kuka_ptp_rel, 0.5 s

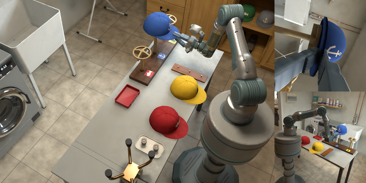R joints 42 62 105 127 88 -79, 646 -287 273, 98 19 11, -10 -3 99, 5. Torso joints 323. Base. Camera -67 892 1422, 40 -45 -80, -75 -66 0

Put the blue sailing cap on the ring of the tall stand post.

PTP_REL {A1 -0.61, A2 4.93, A3 -3.65, A4 0.62, A5 0.70, A6 -1.10}
GRIP(0.5)
